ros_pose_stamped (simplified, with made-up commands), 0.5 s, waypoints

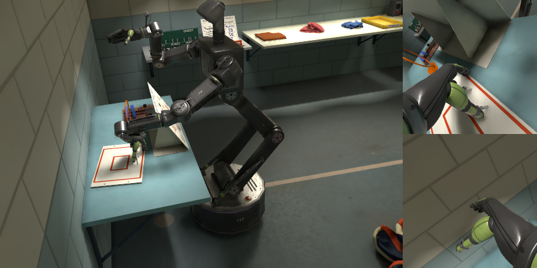R 539 -158 1254, 74 62 -26, 67 -73 17, 96, tips 15 -12 123, 21 106 124, 4 106 125, -13 107 122, -28 104 102. L 543 189 741, 4 5 -100, 56 82 7, 96, tips 15 13 123, 24 -106 124, 6 -106 125, -10 -40 66, -21 -39 59. Base. Camera 586 1723 1724, -21 -84 -51, -96 28 -6
right_pose: {position: {x: 0.5393, y: -0.1578, z: 1.2540}, orientation: {x: -0.721, y: -0.335, z: -0.586, w: 0.155}}
right_gripper: {position: 0.0960}
right_thumb: {thumb_x: 0.0149, thumb_y: -0.0120, thumb_z: 0.1231}
right_index: {index_x: 0.0211, index_y: 0.1056, index_z: 0.1242}
right_middle: {middle_x: 0.0039, middle_y: 0.1063, middle_z: 0.1253}
right_ring: {ring_x: -0.0125, ring_y: 0.1067, ring_z: 0.1216}
right_little: {little_x: -0.0281, little_y: 0.1044, little_z: 0.1022}
left_pose: {position: {x: 0.5426, y: 0.1888, z: 0.7408}, orientation: {x: 0.296, y: 0.955, z: 0.033, w: 0.013}}
left_gripper: {position: 0.0960}
left_thumb: {thumb_x: 0.0150, thumb_y: 0.0126, thumb_z: 0.1228}
left_index: {index_x: 0.0237, index_y: -0.1059, index_z: 0.1242}
left_middle: {middle_x: 0.0064, middle_y: -0.1059, middle_z: 0.1254}
left_ring: {ring_x: -0.0095, ring_y: -0.0398, ring_z: 0.0658}
left_little: {little_x: -0.0209, little_y: -0.0390, little_z: 0.0593}
base: {forward: 0.0000, left: 0.0000, turn_left: 0.000}

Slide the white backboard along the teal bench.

right_pose: {position: {x: 0.5393, y: -0.1580, z: 1.2540}, orientation: {x: -0.721, y: -0.335, z: -0.587, w: 0.155}}
left_pose: {position: {x: 0.5343, y: 0.1864, z: 0.7342}, orientation: {x: 0.368, y: 0.929, z: 0.043, w: 0.016}}
left_thumb: {thumb_x: 0.0151, thumb_y: 0.0127, thumb_z: 0.1233}
left_index: {index_x: 0.0237, index_y: -0.1060, index_z: 0.1245}
left_middle: {middle_x: 0.0064, middle_y: -0.1061, middle_z: 0.1253}
left_ring: {ring_x: -0.0095, ring_y: -0.0397, ring_z: 0.0658}
left_little: {little_x: -0.0216, little_y: -0.0388, little_z: 0.0595}
